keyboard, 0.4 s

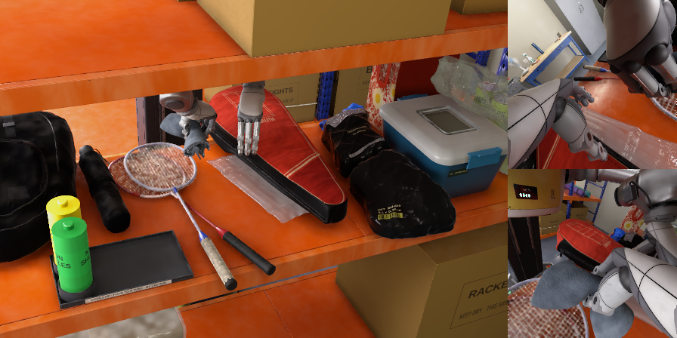R -122 922 1566, -17 96 21, 75 -1 66, 12, tips 15 28 135, 26 55 136, 7 57 138, -12 53 131. L 23 924 1543, 0 100 1, 2 -1 100, 92, tips 10 3 134, 25 -105 136, 7 -106 136, -11 -106 131. Base. Camera 1064, 3 55 83, 100 -5 0

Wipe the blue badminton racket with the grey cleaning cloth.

R> e1 x12 B 0 0 -0.7
